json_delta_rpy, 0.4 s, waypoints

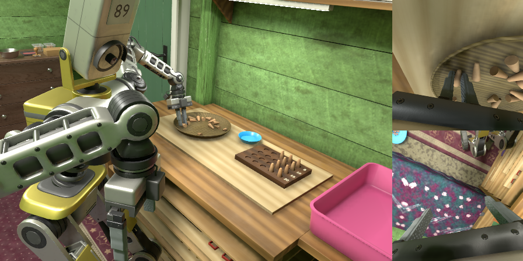R 318 -346 254, 0 0 -100, 0 100 0, 110. L 154 563 36, 27 -24 -93, 67 74 0, 15. Base. Camera 487 -716 636, -18 88 -43, 97 23 6

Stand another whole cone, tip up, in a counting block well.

{"right": {"position": {"x": -0.1, "y": -0.3, "z": -0.1}}, "left": {"position": {"x": 49.8, "y": -22.1, "z": 40.0}, "rotation": {"roll": 3.6, "pitch": -8.7, "yaw": -18.9}, "grip": 0.10}}
